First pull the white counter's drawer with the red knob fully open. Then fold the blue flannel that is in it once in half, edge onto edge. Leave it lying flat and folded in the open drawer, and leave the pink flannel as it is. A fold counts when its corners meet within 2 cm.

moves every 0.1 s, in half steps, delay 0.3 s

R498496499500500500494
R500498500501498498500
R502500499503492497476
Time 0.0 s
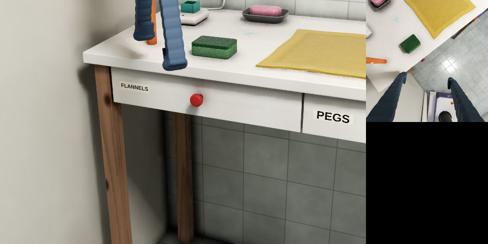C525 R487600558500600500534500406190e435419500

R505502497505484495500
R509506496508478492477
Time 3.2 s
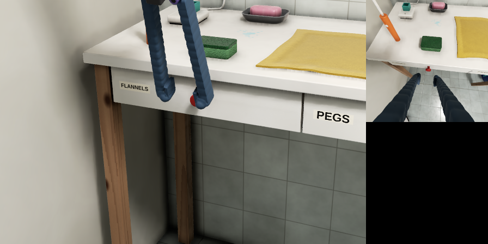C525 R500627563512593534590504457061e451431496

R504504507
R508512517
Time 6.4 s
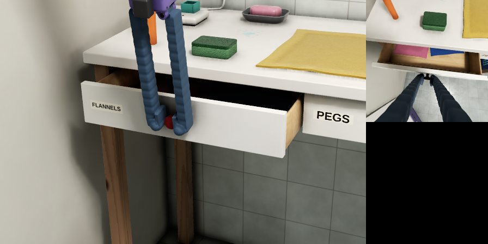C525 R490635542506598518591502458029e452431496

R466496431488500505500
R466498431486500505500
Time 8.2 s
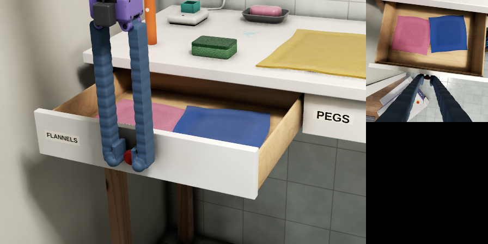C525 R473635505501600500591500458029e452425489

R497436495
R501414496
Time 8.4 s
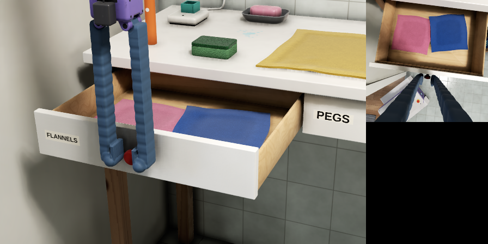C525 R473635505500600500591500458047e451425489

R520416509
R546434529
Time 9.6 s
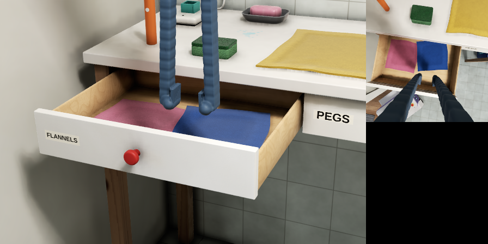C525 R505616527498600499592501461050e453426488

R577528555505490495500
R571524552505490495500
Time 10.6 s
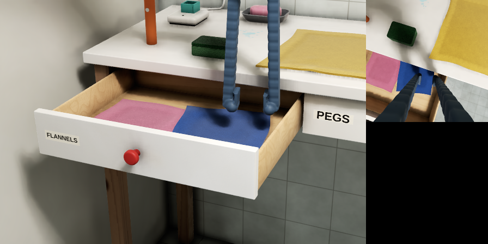C525 R535628549500600503597501476053e467455496

R512532503
R514538504500498500500
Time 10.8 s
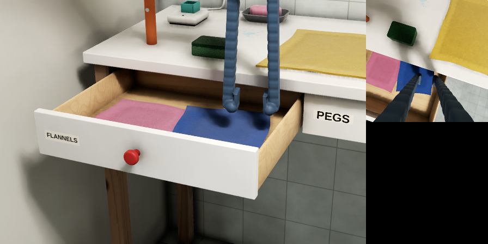C525 R535628549500600503597500476053e467455496

R510536501500498500500
R504532499
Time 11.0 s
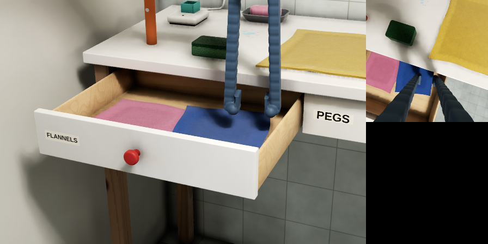C525 R536630549501600503597500476053e468457497

R500520500
R498514499
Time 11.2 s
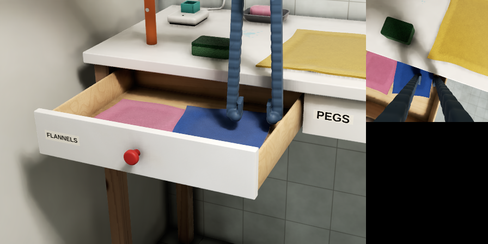C525 R538635550500600503597500477053e469462497

R500508500
R498506501501500498489
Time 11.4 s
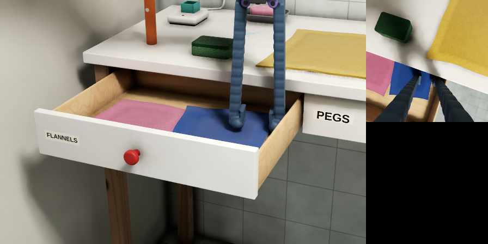C525 R538639550500600503597501478053e471466498

R496506501
R493506502501500498481
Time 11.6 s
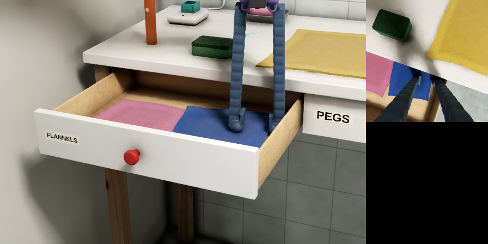C525 R538640550500600503597501478053e471466498

R494506500
R494506500499500496490
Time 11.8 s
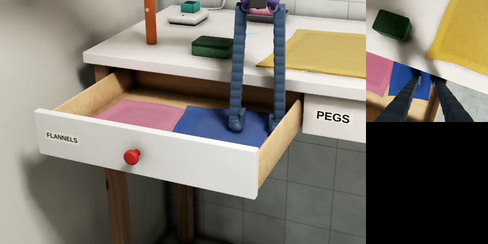C525 R538640550500600503597501478044e471466498

R492506500
R492506500501500498490
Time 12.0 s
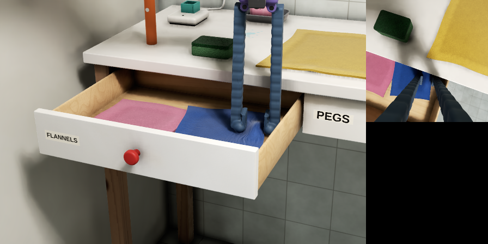C525 R537640550499600503597502478032e471466498

R492506500501500498490
R492506500501500498493
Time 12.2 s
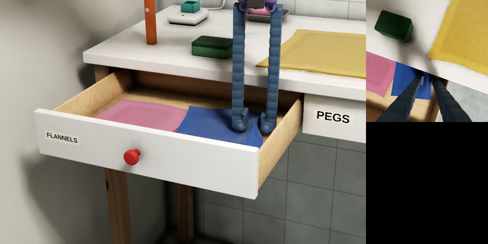C525 R537640551500600503597501478023e470465498

R490506499499500498493
R492506500
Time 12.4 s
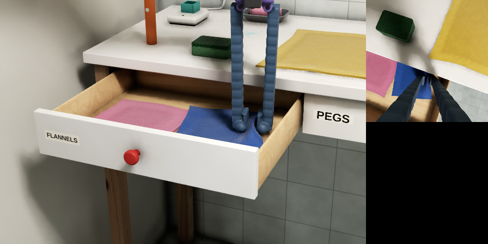C525 R536640551500600504597501478014e470464498

hold
R494504498500500500500
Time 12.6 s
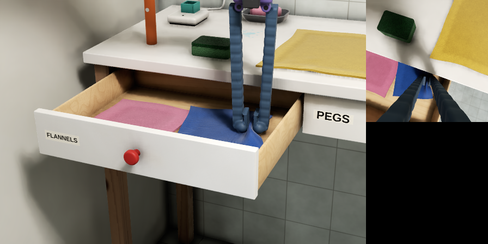C525 R535640551500600504597501478006e469464498

R490490499
R484474500
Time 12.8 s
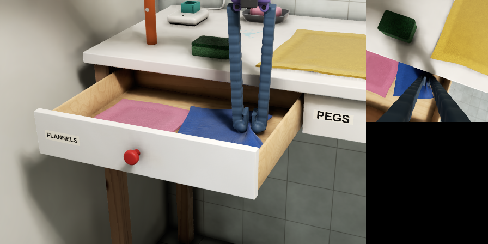C525 R535640551501600503597500478005e469463499

R474452504
R467438506
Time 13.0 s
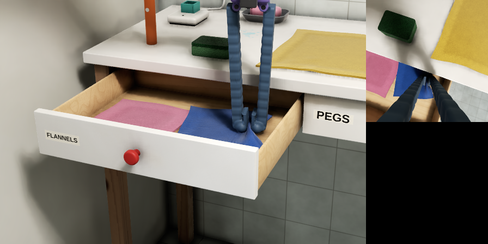C525 R535640551501600503597500478005e468462499

R452446510
R441460513
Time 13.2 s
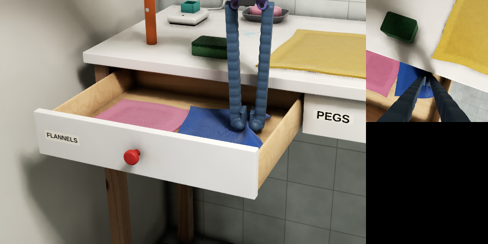C525 R533637551501600503597500478005e466458499

R434480514
R435500512
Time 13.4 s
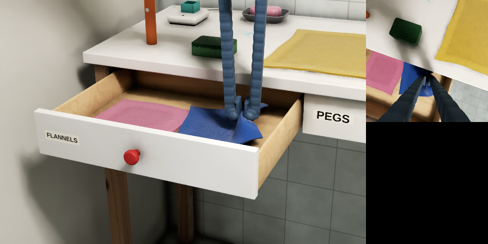C525 R529630552501600504597499478005e463451499

R446520509
R463532509
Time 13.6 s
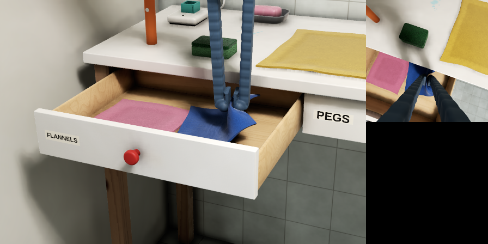C525 R522627554502600504597499478005e459446501

R479534503
R494528500
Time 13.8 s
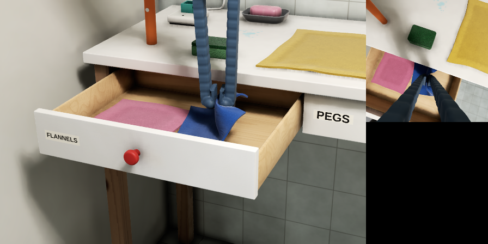C525 R515628555502600503597499478005e456445503

R498514499
hold
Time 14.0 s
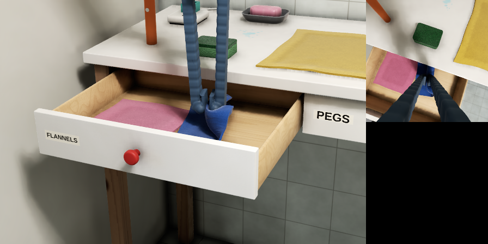C525 R511633556501600503597499478005e456448504

hold
hold
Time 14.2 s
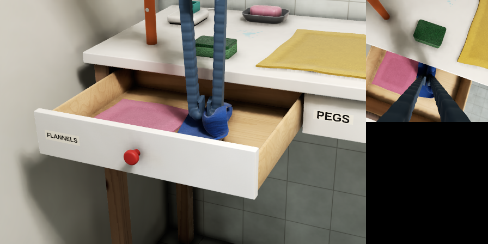C525 R511635556501600503597500478005e457449505

hold
hold
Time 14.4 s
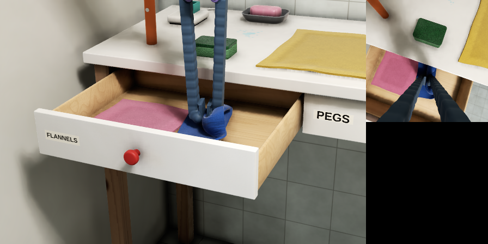C525 R511636556501600503597500478005e457449505

R498496499500500500515
hold
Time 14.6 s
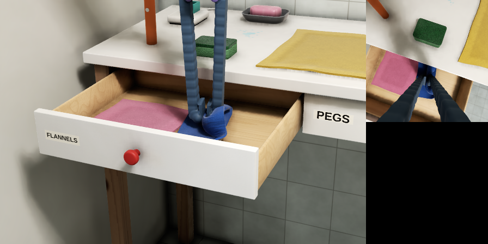C525 R511636556501600503597500478005e457449505

hold
hold
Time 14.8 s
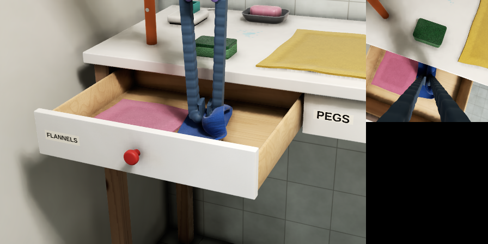C525 R511636556501600503597500478012e457449505

hold
R492498500
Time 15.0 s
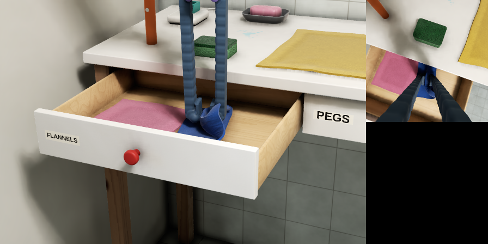C525 R511636556501600503597500478020e457449505

R483498502500500500516
R472496505
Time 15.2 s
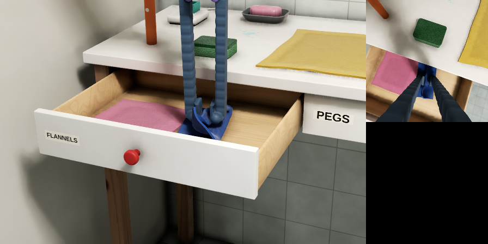C525 R511636556501600503597500478020e457449505

R464496509500500500529
R458498510
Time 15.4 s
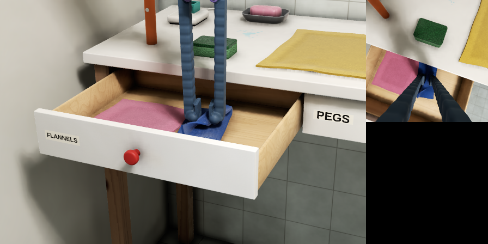C525 R510636556501600503597500478020e457449505

R454498509
R455496507
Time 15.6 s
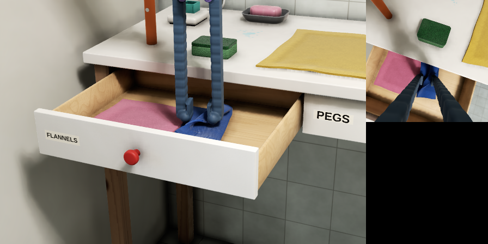C525 R506636557501600503597500478049e454448506

R458490510
R461480508
